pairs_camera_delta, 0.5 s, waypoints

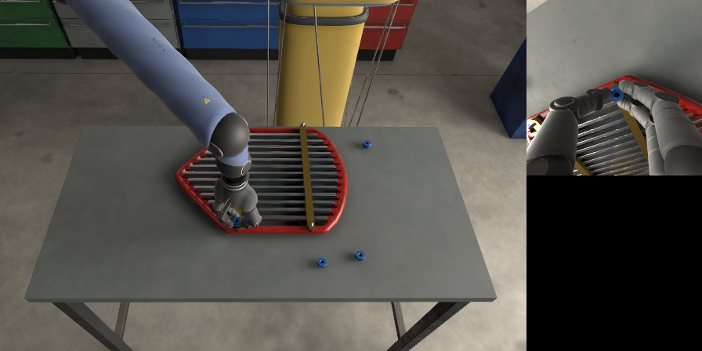R -68 122 1095, -1 59 81, -88 -38 27, 10, tips 0 -16 176, 15 16 177, -15 16 177. Base. Camera 1881, 1 -59 -81

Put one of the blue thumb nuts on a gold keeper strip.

position x=-3 y=+2 z=+0 rotation rx=-0.8 ry=+33.8 rz=+46.6 grip=-10 thumb thumb_x=+0 thumb_y=+26 thumb_z=-12 index index_x=+0 index_y=-22 index_z=-10 middle middle_x=+0 middle_y=-20 middle_z=-9 | base forward=+0 left=+0 turn_left=+0.0
